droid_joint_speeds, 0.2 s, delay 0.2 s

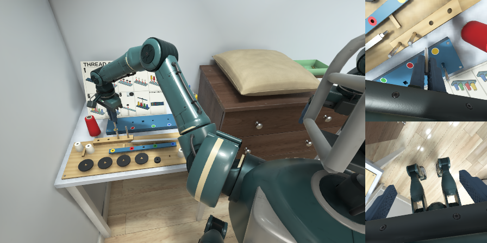R joints 123 19 -87 100 -57 98 -97, 352 -21 1064, 0 0 -100, 0 -100 0, 110. L joints 144 44 106 73 29 60 82, 175 727 879, 0 0 -100, 9 100 0, 7. Torso joints 283. Base. Camera -216 168 1417, 66 35 -66, 50 -87 4

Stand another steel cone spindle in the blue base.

[-0.01, 0.00, 0.00, 0.01, -0.01, -0.01, 0.00, 0.00, -0.36, -0.04, 0.45, -0.35, -0.05, 0.09, 0.44, 1.00, 0.004, 0.000, 0.000, 0.00]
